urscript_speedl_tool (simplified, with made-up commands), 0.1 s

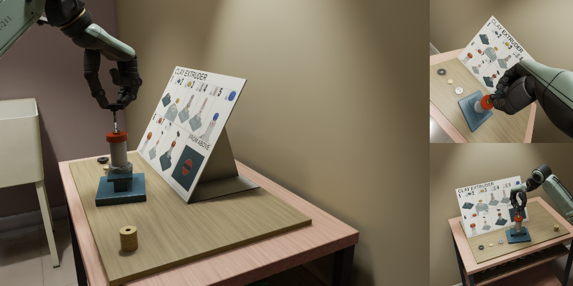R -230 134 792, 0 100 0, 74 0 68, 26, tips 20 34 148, 30 79 150, 8 79 150, -13 48 79. Camera 376, 0 29 96, 100 1 0

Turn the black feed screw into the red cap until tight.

speedl(in_tool([-0.004, 0.001, 0.023, 0.00, 0.00, 0.00]), a=5)
rq_move(198)
set_thumb([0.000, 0.000, 0.000])
set_index([0.000, 0.000, 0.000])
set_middle([0.000, 0.000, 0.000])
set_ring([0.000, 0.000, 0.000])
